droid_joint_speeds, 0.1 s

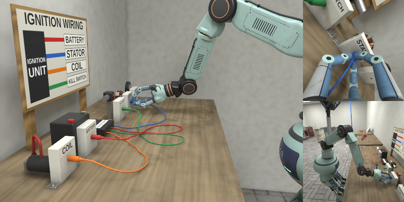R joints 35 51 99 -45 -55 81, 625 -291 47, 94 2 -34, 19 -86 47, 8, tips 0 -13 144, 10 6 144, -10 6 143. Torso joints 276. Base. Camera 363 813 317, 16 -96 -23, -99 -17 0

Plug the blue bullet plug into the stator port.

[0.00, 0.00, 0.00, 0.00, 0.00, 0.00, 0.96, 0.000, -0.116, 0.089, 0.129, 0.064, 0.150, -0.134, 0.081, 0.150, 0.000, 0.000, 0.000, 0.00]
